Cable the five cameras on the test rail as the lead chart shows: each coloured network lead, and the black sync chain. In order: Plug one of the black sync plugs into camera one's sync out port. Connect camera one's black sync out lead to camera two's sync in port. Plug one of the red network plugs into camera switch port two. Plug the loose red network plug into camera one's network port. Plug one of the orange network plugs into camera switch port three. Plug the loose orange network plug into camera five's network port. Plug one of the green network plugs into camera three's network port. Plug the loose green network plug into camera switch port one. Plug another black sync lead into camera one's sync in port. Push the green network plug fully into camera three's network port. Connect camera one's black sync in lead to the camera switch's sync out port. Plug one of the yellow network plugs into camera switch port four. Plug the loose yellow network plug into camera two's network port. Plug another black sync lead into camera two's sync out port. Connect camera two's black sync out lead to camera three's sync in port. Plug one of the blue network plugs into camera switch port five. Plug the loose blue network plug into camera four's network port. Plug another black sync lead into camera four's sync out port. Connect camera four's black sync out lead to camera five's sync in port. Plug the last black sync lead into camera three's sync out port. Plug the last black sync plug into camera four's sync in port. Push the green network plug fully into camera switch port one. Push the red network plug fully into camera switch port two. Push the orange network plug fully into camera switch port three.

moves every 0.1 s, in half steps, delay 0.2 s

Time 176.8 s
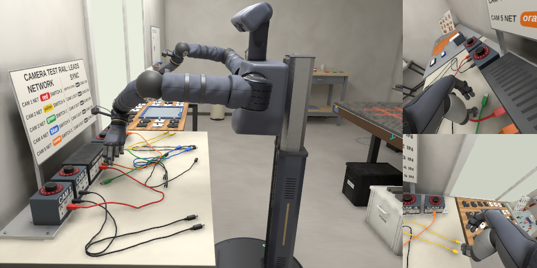C519 R454560642495600495425500566034t515522624i523571625m506571625r490540566l479539559e540523677 L415612513493600500501500600023t515472624i523435626m506434625r490460566l478461560e462535479

hold
L515492485500496500500t500506500i500494500m500495500
L527486474500486500500
L523494476502468499500
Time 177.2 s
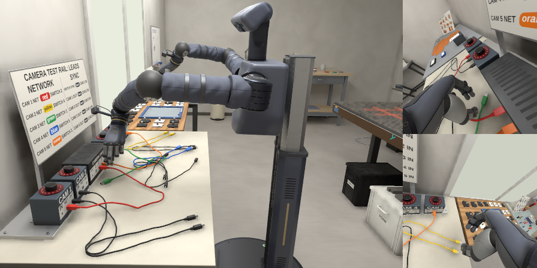C519 R454560643495600495425500566034t515522624i523571625m506571625r490540566l479539559e540523677 L415612513493600500500500600023t515472624i523435626m506434625r490460566l478461560e462535479

L514508488501450497500
L504518495499440498500
L501518502499440498500
L500518500500444500500
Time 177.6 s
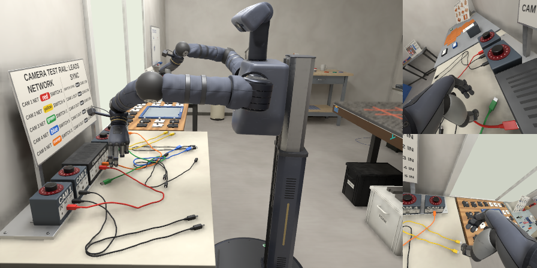C519 R454560642495600495425500566034t515522624i523571625m506571625r490540566l479539559e540523677 L419612509493600498473500596034t515478624i523429626m506429625r490460566l478461560e462535476

L502518499500452500500
L502522499500466500500
L500528500500482500500
L500528500500492500500
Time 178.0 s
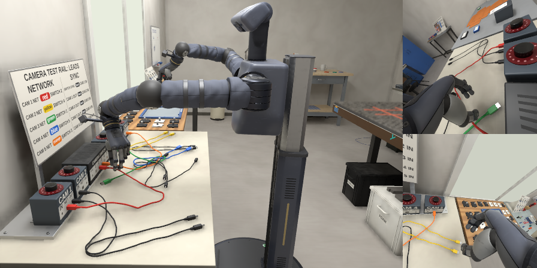C519 R454560642495600495425500566034t515522624i523571625m506571625r490540566l479539559e540523677 L420616509495600496438500579034t515478624i523429626m506429625r490460566l478461560e461542481

L500522500
L500514500
hold
hold
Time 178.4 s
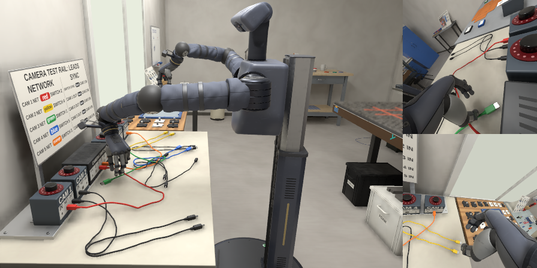C519 R454560643495600495425500566034t515522624i523571625m506571625r490540566l479539559e540523677 L420621509495600495434500575034t515478624i523429626m506429625r490460566l478461560e461546483

hold
L479508500t500494500i500506500m500505500
L462520500
L463528499i500506500m500505500
L472532499t500497499i500503499
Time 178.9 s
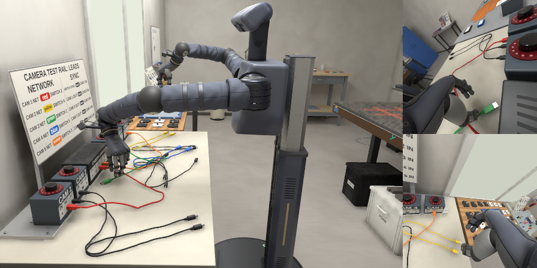C519 R454560642495600495425500566034t515522624i523571625m506571625r490540566l479539559e540523677 L418622509495600495434500575033t515477624i523430626m506430625r490460566l478461560e462548485

L486532499t501490497i500506498m500505498r500500498l501500498
L496528500t500498500i500502500m500501500r500500499l501500500
L500520500t500494499i500503500m500503499r500500498l500500499
L500514500t501492498i499504499m500504499r500500497l500500497
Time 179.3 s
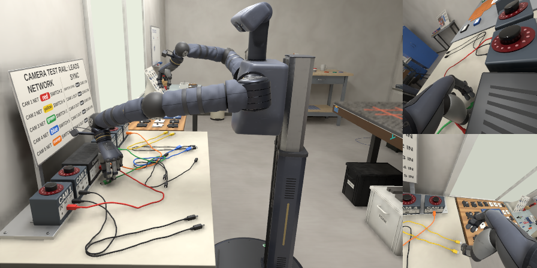C519 R454560643495600495425500566034t515522624i523571625m506571625r490540566l479539559e540523677 L412628509496600495434500575019t515470623i523437625m506435625r490460566l478461559e463555496

Lt500503501i500497500m500499501r500500501l500500501
L500502500t500506502
Lt499507502i501496501m500496502r500500502l500500502
L500502500500498500500m500495502r500500501l500500501
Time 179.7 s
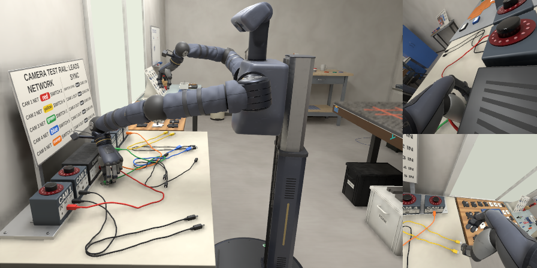C519 R454560642495600495425500566034t515522624i523571625m506571625r490540566l479539559e540523677 L412631509495600495434500575012t515466623i523438625m506438624r490460563l479461557e464557497

Lt499504500i500500501
Li500501500
L502504499t500496500i500505499m500502501
Li500507499m500504500
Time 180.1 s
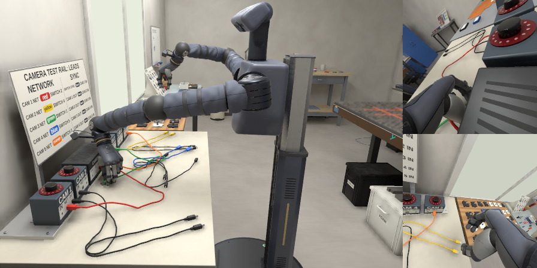C519 R454560642495600495425500566034t515522624i523571625m506571625r490540566l479539559e540523677 L412631509495600495433500574021t515471625i524434626m506437625r490460566l478461560e464557498

hold
Lt500499500i499500500m500500501
Lt501487496i499505498m500505498r500499499l501500499
Lt502477491i498510496m500509495r500500497l501500497
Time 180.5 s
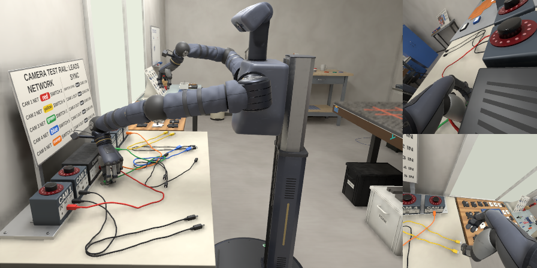C519 R454560642495600495425500566034t515522624i523571625m506571625r490540566l479539559e540523677 L412631509495600495433500574014t515468625i524440625m506440625r490460566l478461560e464557497

L500500500t503474489i498513495m499512494
L500482500r500500497
L500460500500504500500t503476490i498513495m499512495r500500497l501500497
L502444499500516500500
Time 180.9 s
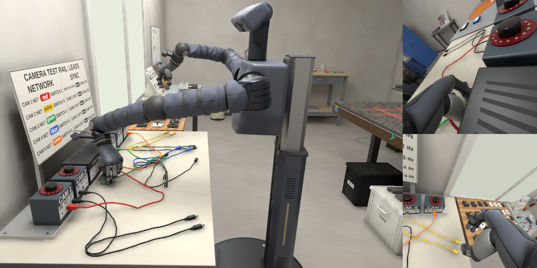C519 R454560642495600495425500566034t515522624i523571625m506571625r490540566l479539559e540523677 L412631509495600495433500574009t515465623i524440625m506441624r490460564l479461557e464557497

L504438500500532500500t503477491r500500497
L520444503500546500500t502478491i498512496m499511495r500500497l500500498
L535456506500552500500t502480492i498511496m499510495l500500498
L546466509502554499500t502481493i498510497m500509496r500499497l500500498e504438444
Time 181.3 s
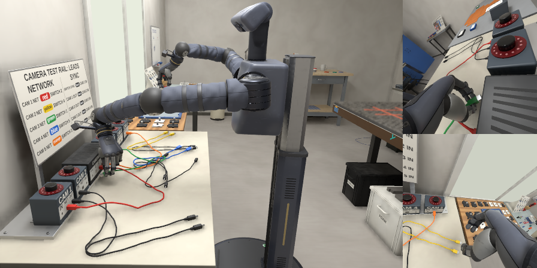C519 R454560643495600495425500566034t515522624i523571625m506571625r490540566l479539559e540523677 L412621509494600496443500582009t515465624i524441625m506441624r490460561l480461555e462548490

L550474512502554499500t502482494i498509497l500499498
L544488515499550498500t502483494m500508496
L531504515499540498500t501484494i498508497r499499499
L501518511501526497500t501485495m499507497l500499499
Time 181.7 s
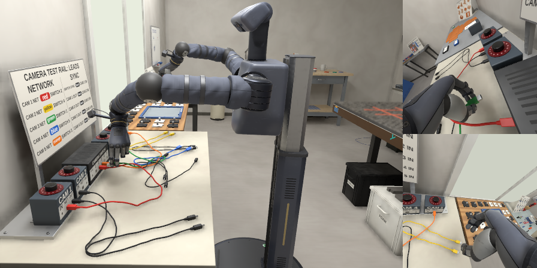C519 R454560642495600495425500566034t515522624i523571625m506571625r490540566l479539559e540523677 L421613511492600499479500598009t515465624i524441625m507441625r491460557l479460552e462535478

L478524505501514497500t501486495r499498499
L471518502t501485495
L475508500t501484494l500499500
hold
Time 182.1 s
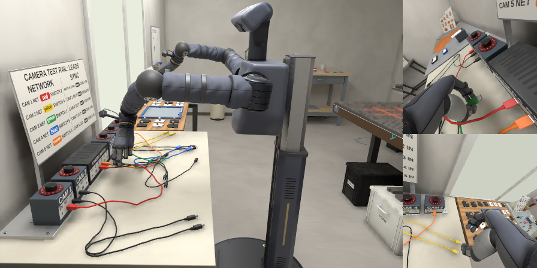C519 R454560642495600495425500566034t515522624i523571625m506571625r490540566l479539559e540523677 L422616513494600500501500600010t515465624i523441625m506441624r490458556l478459551e462535477

L496500500
hold
Lt501483494i499509497m499508496
hold
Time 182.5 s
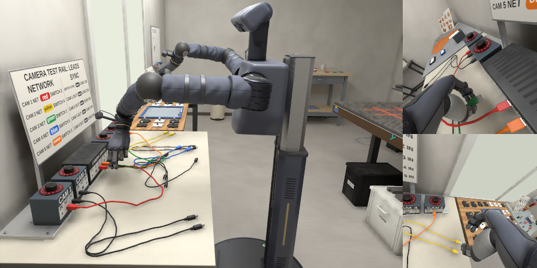C519 R454560642495600495425500566034t515522624i523571625m506571625r490540566l479539559e540523677 L419617513494600500501500600010t515465624i523441625m506441625r490457556l478458551e462536478

hold
hold
hold
hold
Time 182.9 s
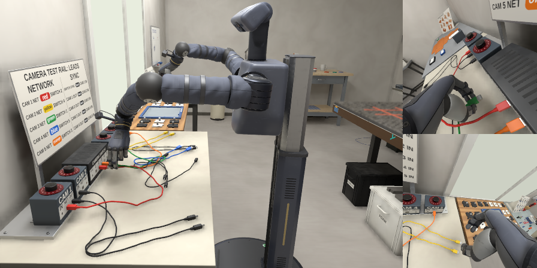C519 R454560642495600495425500566034t515522624i523571625m506571625r490540566l479539559e540523677 L419617513494600500501500600010t515465624i524441625m506441624r490457556l478458551e462536478

hold
hold
hold
hold
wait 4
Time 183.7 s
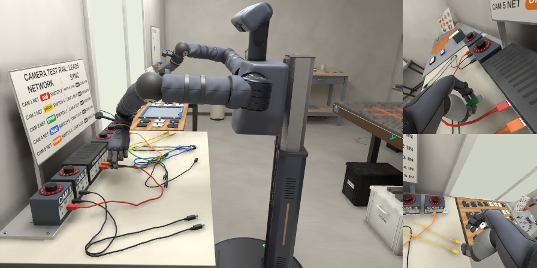C519 R454560642495600495425500566034t515522624i523571625m506571625r490540566l479539559e540523677 L419617513494600500501500600010t515465624i524441625m506441624r490457556l478458551e462536478

hold
hold
hold
hold
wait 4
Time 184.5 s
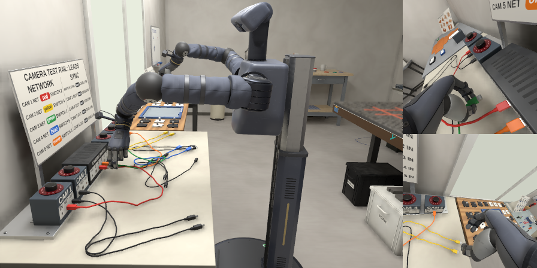C519 R454560642495600495425500566034t515522624i523571625m506571625r490540566l479539559e540523677 L419617513494600500501500600010t515465624i524441625m506441624r490457556l478458551e462536478

hold
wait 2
L485512501497504506500
L470522503492506511500
L462524502493504508500
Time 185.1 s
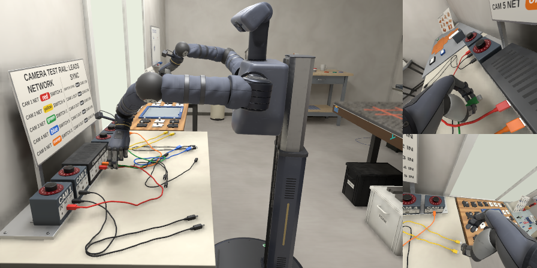C519 R454560642495600495425500566034t515522624i523571625m506571625r490540566l479539559e540523677 L418617513493600500501500600010t515465624i524441625m506441624r490457556l478458551e462536478

L463518499497502504500
L470510498
L477504499
L484502500
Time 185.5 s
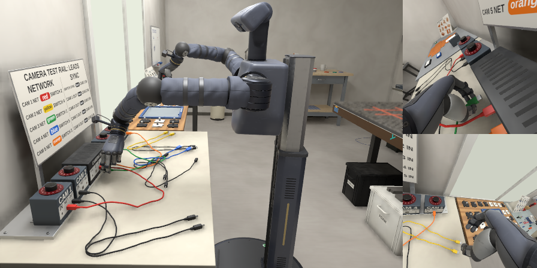C519 R454560643495600495425500566034t515522624i523571625m506571625r490540566l479539559e540523677 L410622513489599497504504600009t515465624i524441625m506441624r490457556l478458551e461540484

L487500500
L484498500
L487498500
L491500500
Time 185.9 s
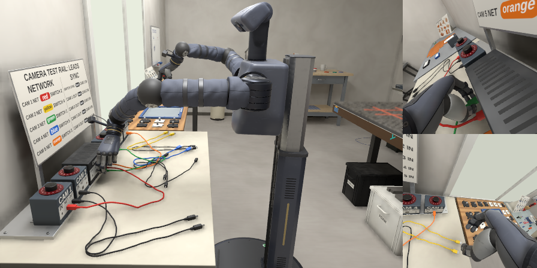C519 R454560643495600495425500566034t515522624i523571625m506571625r490540566l479539559e540523677 L407622513488599497504504600010t515465624i524441625m506441624r490457556l478458551e461542486

hold
hold
hold
L491498500501498502500t503473488i498514494m500513493
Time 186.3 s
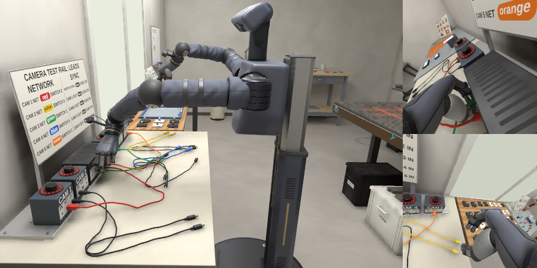C519 R454560642495600495425500566034t515522624i523571625m506571625r490540566l479539559e540523677 L406622513489599497504504600009t514465624i523441625m505441624r490457556l478458551e461542487

L485498501501494502500t504467484i497518492m500516491
L484500504500494500500t504466483i497519492m499517491
L482500505500494500500
L479500507501496502500t506466483
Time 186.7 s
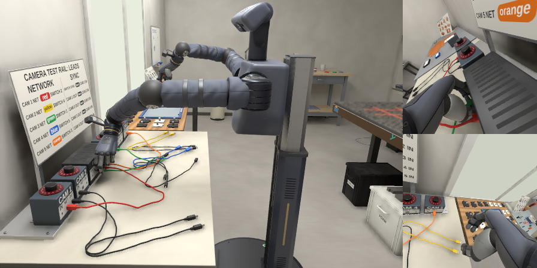C519 R454560642495600495425500566034t515522624i523571625m506571625r490540566l479539559e540523677 L405622513489599497501504600008t513465624i524442625m507441624r490457556l478458551e461543488

L480502509501498502500m505518491
R496502502 L480502509t510465482i496517493m505515493
L479504507
L479504507
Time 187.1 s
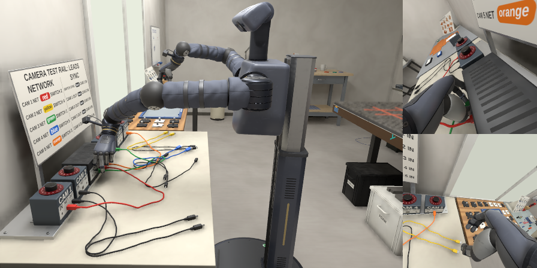C519 R455560642495600495425499566034t515522624i523571625m506571625r490540566l479539559e539523677 L403622514489599496498504600008t510465623i525441625m500442624r490457556l478458551e462545492

Lm504517491
hold
R492504502
hold
